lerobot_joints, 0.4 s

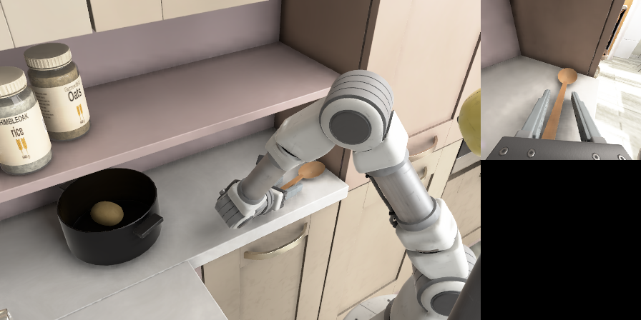R joints -45 28 -12 123 -66 72 -31, 428 16 927, 36 -86 -37, -92 -39 0, 42. Torso joints 181. Camera -182 554 1597, 67 -44 -60, -54 -84 1
{"j1.pos": -45.2, "j2.pos": 28.2, "j3.pos": -12.1, "j4.pos": 123.5, "j5.pos": -65.8, "j6.pos": 71.7, "j7.pos": -31.4, "grip.pos": 52, "t1.pos": 181.3}

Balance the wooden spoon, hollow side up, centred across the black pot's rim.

{"j1.pos": -45.2, "j2.pos": 28.4, "j3.pos": -12.1, "j4.pos": 123.6, "j5.pos": -66.0, "j6.pos": 71.5, "j7.pos": -31.1, "grip.pos": 2, "t1.pos": 181.3}
